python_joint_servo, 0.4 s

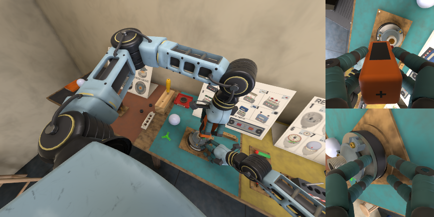R joints 57 42 -90 110 -117 37 -6, 412 11 41, 17 63 -76, -19 -73 -65, 23, tips 19 -20 132, 19 19 131, -19 19 131, -19 -20 131. L joints 105 32 -95 114 -77 88 113, 385 61 249, 1 0 -100, 85 53 0, 34, tips 19 26 130, 19 -25 130, -19 -24 130, -19 27 130. Torso joints 723. Base. Head 41 50. Camera 109 50 617, 48 42 -77, 66 -75 0
right.servo_j([0.993, 0.733, -1.579, 1.915, -2.050, 0.646, -0.108])
right.gripper.move(0.023)
right.move_thumb(0.019, -0.020, 0.132)
right.move_index(0.019, 0.019, 0.131)
right.move_middle(-0.019, 0.019, 0.131)
right.move_ring(-0.019, -0.020, 0.131)
left.servo_j([1.839, 0.565, -1.650, 1.996, -1.346, 1.531, 1.979])
left.gripper.move(0.034)
left.move_thumb(0.019, 0.026, 0.130)
left.move_index(0.019, -0.025, 0.130)
left.move_middle(-0.019, -0.024, 0.130)
left.move_ring(-0.019, 0.027, 0.130)
torso.move(0.723)
base.move(0.000, 0.000, 0.000)
head.move(0.723, 0.879)

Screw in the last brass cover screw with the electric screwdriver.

right.servo_j([0.993, 0.721, -1.584, 1.898, -2.048, 0.656, -0.109])
right.gripper.move(0.022)
right.move_thumb(0.018, -0.019, 0.131)
right.move_index(0.019, 0.020, 0.132)
right.move_ring(-0.019, -0.012, 0.130)
left.servo_j([1.808, 0.560, -1.680, 2.002, -1.392, 1.500, 1.987])
left.gripper.move(0.019)
left.move_thumb(0.018, -0.002, 0.119)
left.move_index(0.020, 0.018, 0.105)
left.move_middle(-0.018, 0.018, 0.105)
left.move_ring(-0.018, -0.019, 0.103)
head.move(0.721, 0.879)
